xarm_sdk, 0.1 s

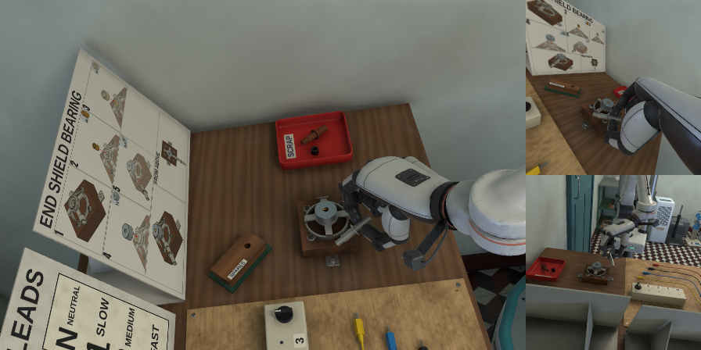R 672 37 74, 31 -10 -95, 56 -79 27, 0, tips 24 51 153, 26 80 156, 9 64 89, -15 61 80, -31 60 72. Base. Camera 686 548 835, 16 -63 -76, -99 -9 -14
arm.set_servo_cartesian([671.9, 36.9, 74.2, 164.3, -10.9, 38.4])
arm.set_gripper_position(0)
arm.move_thumb(24.4, 51.5, 153.4)
arm.move_index(25.9, 79.6, 156.1)
arm.move_middle(9.2, 63.6, 88.8)
arm.move_ring(-14.7, 60.9, 79.5)
arm.move_little(-31.2, 59.7, 72.1)
base.move(0.0, 0.0, 0.0)

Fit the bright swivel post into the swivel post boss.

arm.set_servo_cartesian([645.2, 24.4, 63.0, 169.5, -20.8, 26.0])
arm.move_thumb(25.9, 62.3, 148.6)
arm.move_index(27.8, 68.1, 149.7)
arm.move_middle(9.2, 63.6, 88.7)
arm.move_ring(-15.1, 61.4, 79.2)
arm.move_little(-30.5, 59.6, 72.0)
base.move(0.1, 0.0, 0.0)
